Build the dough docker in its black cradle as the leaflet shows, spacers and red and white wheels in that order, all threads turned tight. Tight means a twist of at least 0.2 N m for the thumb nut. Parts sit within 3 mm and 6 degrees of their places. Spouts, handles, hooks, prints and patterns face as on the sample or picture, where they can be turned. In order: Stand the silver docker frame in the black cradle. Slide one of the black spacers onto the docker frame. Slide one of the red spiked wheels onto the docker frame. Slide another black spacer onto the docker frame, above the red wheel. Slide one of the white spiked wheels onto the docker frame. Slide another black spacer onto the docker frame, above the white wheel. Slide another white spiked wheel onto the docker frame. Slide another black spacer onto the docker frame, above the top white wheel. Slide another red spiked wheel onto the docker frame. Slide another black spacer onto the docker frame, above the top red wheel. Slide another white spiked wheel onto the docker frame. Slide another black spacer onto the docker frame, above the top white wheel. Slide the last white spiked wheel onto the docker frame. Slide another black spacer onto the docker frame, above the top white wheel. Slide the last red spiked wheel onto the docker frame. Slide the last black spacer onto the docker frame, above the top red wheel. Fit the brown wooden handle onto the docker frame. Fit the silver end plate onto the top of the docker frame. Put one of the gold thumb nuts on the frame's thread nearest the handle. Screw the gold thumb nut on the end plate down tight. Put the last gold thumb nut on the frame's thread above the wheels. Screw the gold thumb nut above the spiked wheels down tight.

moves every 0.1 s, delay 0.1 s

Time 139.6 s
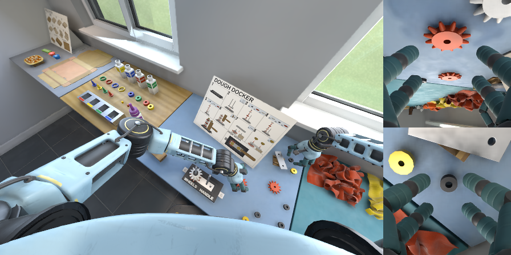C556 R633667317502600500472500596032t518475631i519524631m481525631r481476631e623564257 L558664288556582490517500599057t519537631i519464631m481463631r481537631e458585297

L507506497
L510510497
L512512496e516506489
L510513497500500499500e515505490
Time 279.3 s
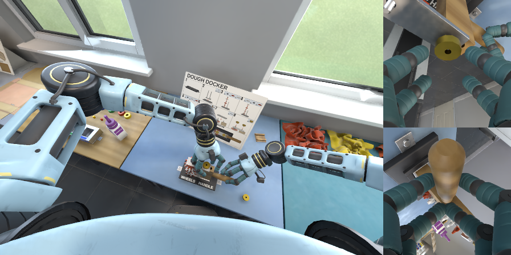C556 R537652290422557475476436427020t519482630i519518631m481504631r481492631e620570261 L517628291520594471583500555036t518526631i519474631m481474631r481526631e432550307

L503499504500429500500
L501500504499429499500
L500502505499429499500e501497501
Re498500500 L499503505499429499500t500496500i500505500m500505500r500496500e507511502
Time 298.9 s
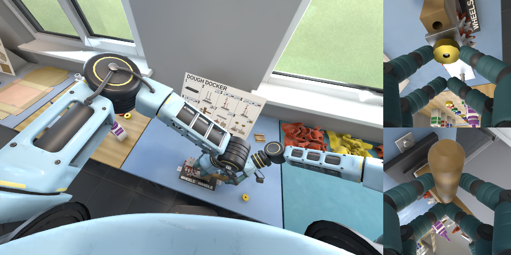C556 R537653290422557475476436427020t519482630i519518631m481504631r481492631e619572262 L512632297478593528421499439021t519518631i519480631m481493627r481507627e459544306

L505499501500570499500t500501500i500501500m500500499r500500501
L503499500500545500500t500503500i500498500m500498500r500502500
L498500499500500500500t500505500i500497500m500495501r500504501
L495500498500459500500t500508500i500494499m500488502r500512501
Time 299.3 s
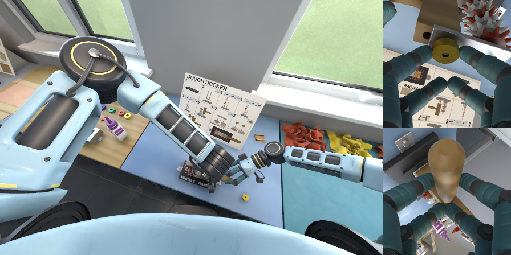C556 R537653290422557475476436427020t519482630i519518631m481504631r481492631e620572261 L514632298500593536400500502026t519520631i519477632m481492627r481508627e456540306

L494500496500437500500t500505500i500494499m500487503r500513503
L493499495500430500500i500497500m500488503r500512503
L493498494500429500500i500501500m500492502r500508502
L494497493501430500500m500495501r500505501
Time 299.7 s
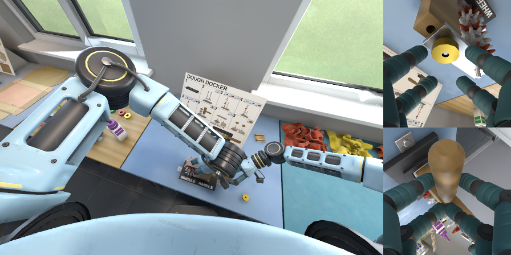C556 R537653290422557475476436427020t519482630i519518631m481504631r481492631e619572261 L511632297477594526424499435037t519526631i519472631m481479630r481521630e460546305

L496495492501430500500m500497501
L497495492501430500500
L499496492500429500500r500501500
Ri501486495 L500498492500429500500r500501500
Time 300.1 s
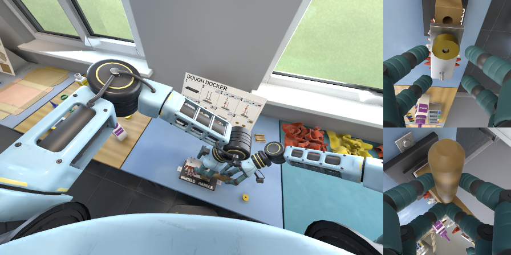C556 R537653290422557475476436427020t519482630i519518631m481504631r481492631e620572261 L510630294464593500499500400035t519526631i519474631m481475631r481525631e459551306

L501499493500429500500
L502500493500429500500e475506505
L504499494500429500500
L505499495500429500500
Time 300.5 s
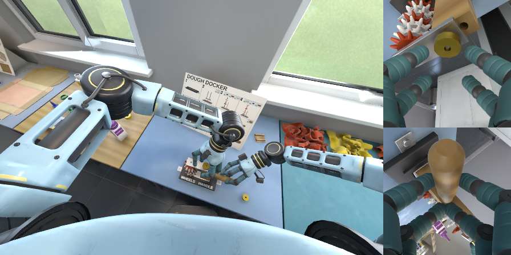C556 R537653290422557475476436427020t519482630i519518631m481504631r481492631e620572261 L511630291477593473576500435035t519526631i519474631m481475631r481525631e450554308

L506499497500429500500
L506500499499429500500
L506500500499429500500
L505499502499429500500e469487498
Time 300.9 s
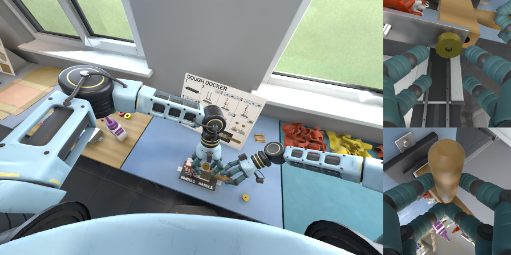C556 R537653290422557475476436427020t519482630i519518631m481504631r481492631e620572261 L515630290505593465599500515035t519526631i519474631m481475631r481525631e438554308

L505499503500429500500
L504499504500429500500
L503499504500429500500
L502499504499429499500
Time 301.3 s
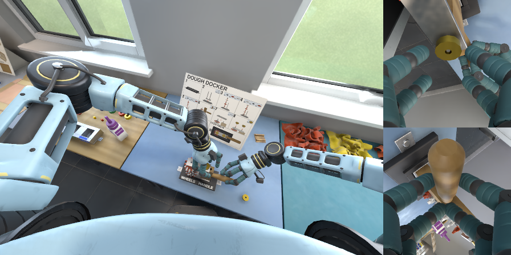C556 R537653290422557475476436427020t519482630i519518631m481504631r481492631e620572261 L517630292530594482553500585035t519526631i519474631m481475631r481526631e431546307

L500501505499429499500
L499503505499429499500t500495500i500505500m500505500r500496500
L498504506500429499500
Re500500501 L498503505501441499500t500495500i500505500m500505500r500496500e510534502
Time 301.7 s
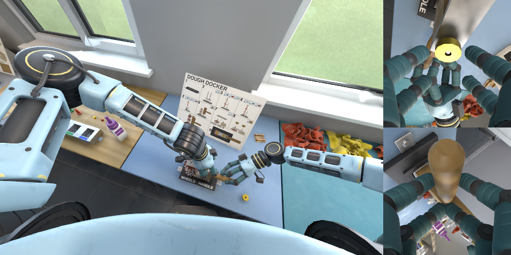C556 R537653290422557475476436427020t519482630i519518631m481504631r481492631e620572261 L517631295533594510471500596031t519523631i519476631m481477631r481524631e433548308

L498501503501463499500t500495500i500505500m500505500r500496500e506526501
Lt500499500i500505500m500504500r500496500
L499500500i500501500r500496500
Lt500496498i500505498m500504498r500497499
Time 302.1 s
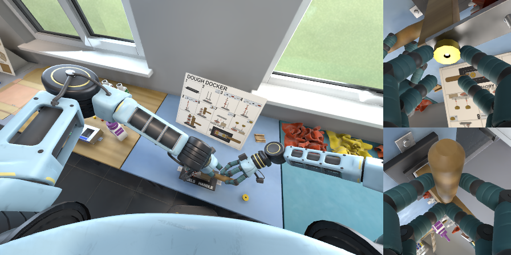C556 R537653290422557475476436427020t519482630i519518631m481504631r481492631e620571262 L517632297527593523434500575025t519520632i519479632m481482631r481519631e435554308

Lt500492498i500510497m500508497r500493498
Lt500490497i500514495m500511496r500490496
L499500499500504500500
L500500497500523500500t500490497i500515495m500506498r500494498
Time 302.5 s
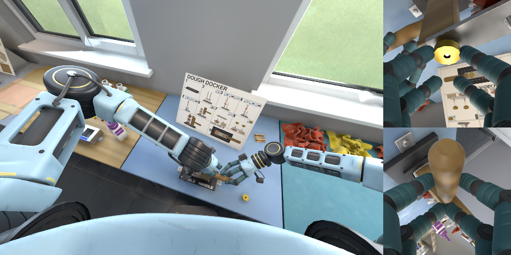C556 R537653290422557475476436427020t519482630i519518631m481504631r481492631e620571262 L517632297527593523434500575022t519519631i519480631m481490628r481512628e435554308

L501500495500545500500
L501500493500560500500e487480498
L500499493500566499500e492479498
L499499493500568499500e496487499
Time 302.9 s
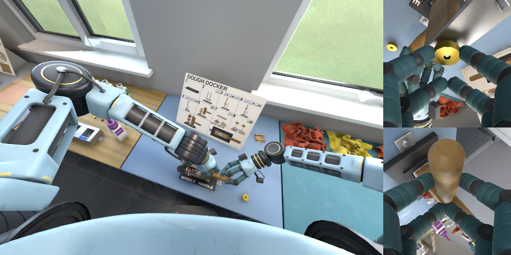C556 R537653290422557475476436427020t519482630i519518631m481504631r481492631e620571261 L518632295534594507481500598021t519519631i519481631m481494627r481508627e431548307

L499499493500568499500
L497500493500569499500
L495500493499569499500
L494499493499569499500
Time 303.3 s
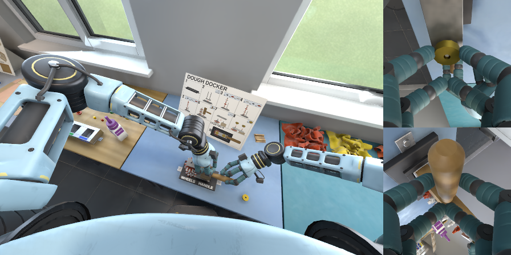C556 R537654290422557475476436427020t519482630i519518631m481504631r481492631e620572261 L517632292528594479559500581021t519518631i519481631m481494627r481508627e432551307

L493499494499569499500
L492500495499569499500
L492500497500569499500
L492500499500569499500
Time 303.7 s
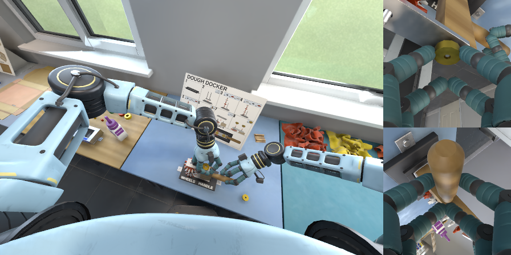C556 R537653290422557475476436427020t519482630i519518631m481504631r481492631e620572261 L514632290504593464599500511021t519519631i519481631m481494627r481508627e442555308

L492500501500568500500
L492500502500568500500
L492500503500568500500
L493500505500568500500
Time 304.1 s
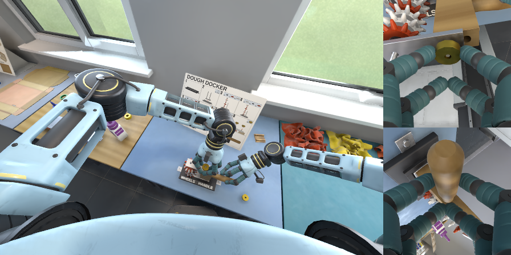C556 R537654290422557475477436427020t519482630i519518631m481504631r481492631e619572262 L512632291477593472575499434021t519519631i519482631m481494627r481508627e453555307

L494500506501568500500
L496500507501569500500e520487495
L497500507501569500500e514483496
L498500507500568500500
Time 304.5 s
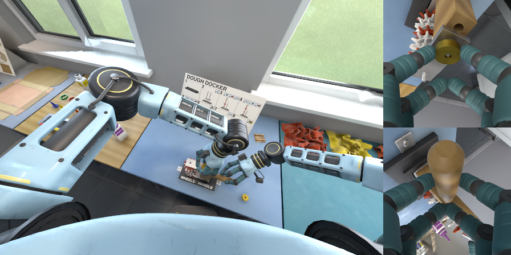C556 R537653290422557475477436427020t519482630i519518631m481504631r481492631e619572262 L510632294464593499502500400021t519519631i519481631m481494627r481508627e460551306

L499500506500568500500
L500500505500568500500
L501500505501569500500t499493498i500511497
L503500504501569500500t500498500i500504499m500501500
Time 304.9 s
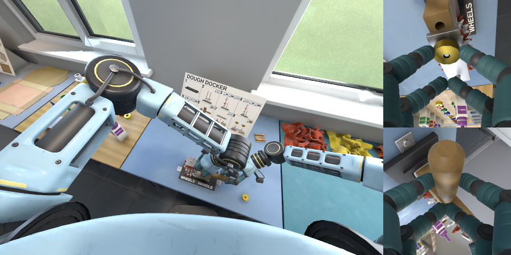C556 R537653290422557475476436427020t519482630i519518631m481504631r481492631e619571262 L511632297475593525428499431022t519518631i519480631m481494627r481508627e460545306

L503500502500562500500t500502500i500500499m500499500r500501500
L500499501500524500500t500504500i500498499m500497500r500503500
L496498499500482499500t500506500i500497499m500494500r500506500
L495496497500451499500t500507500i500495500m500486502r500512502
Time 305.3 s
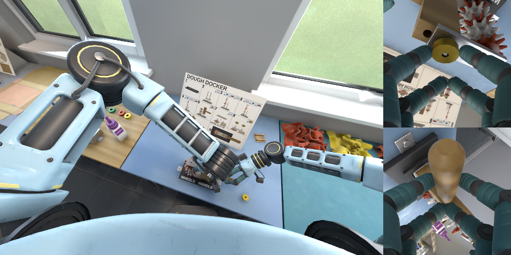C556 R537653290422557475476436427020t519482630i519518631m481504631r481492631e620571262 L513632298492593535403500478028t519521631i519476631m481492627r481510627e458542306

L494495495500440500500t500504500i500495500m500486503r500513503
L495495494500437500500i500499500m500488503r500511503
L495497493500437500500t499500500
L496499493500437500500m500496501r500504501
